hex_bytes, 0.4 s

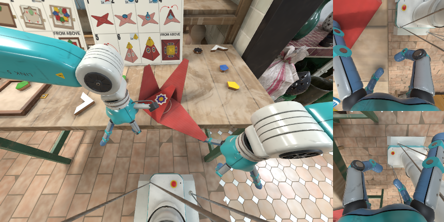R 178 369 75, -1 100 1, -70 0 -71, 36, tips 0 -25 111, 96 0 109, 0 25 111, -93 0 112. L -124 339 178, -3 100 -1, 71 2 -70, 36, tips 0 25 111, 100 0 105, 0 -24 111, -94 0 111. Base. Head 0 55. Camera 1161, 0 82 57, 100 0 0

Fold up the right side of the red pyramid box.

7A17FC5B1800800800B65800800800800800800800800800800800800800800800800800800B848008008007E8800807800800800800800800800800800800800
